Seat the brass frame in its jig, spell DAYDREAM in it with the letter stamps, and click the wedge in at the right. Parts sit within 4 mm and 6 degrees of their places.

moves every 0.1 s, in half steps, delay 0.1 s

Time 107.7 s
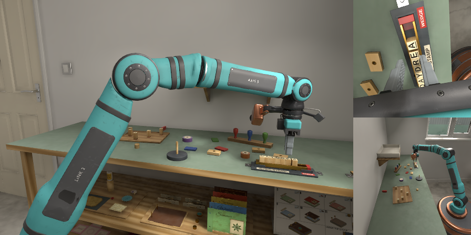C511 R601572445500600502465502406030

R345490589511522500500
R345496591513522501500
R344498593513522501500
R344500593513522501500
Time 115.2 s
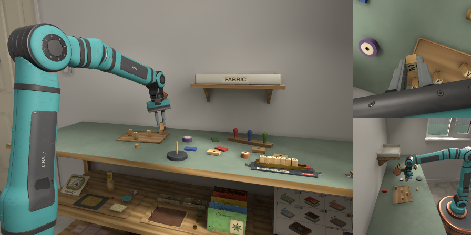C511 R484566527512599509406514469019

R638498392497456489500
R639496393496456490500
R639496393496458490500
R641494394494460492500
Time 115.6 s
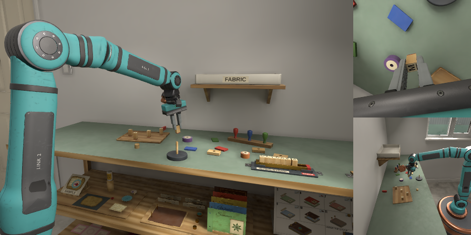C511 R505566511514598511417518448019

R641494394496464493500
R641492397494466494500
R642492399494468494500
R644490400493468496500
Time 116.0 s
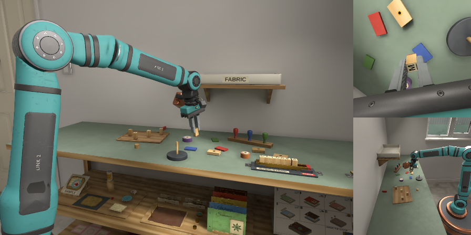C511 R526566495515598512429519432019

R645490402493470499500
R645488404493474499500
R645488404493476501500
R646488406493478501500
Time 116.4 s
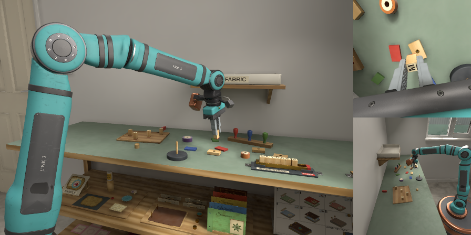C511 R547565481514598511440517422019

R646488406492478503500
R648486407492478503500
R647486409490480504500
R647486409492482506500
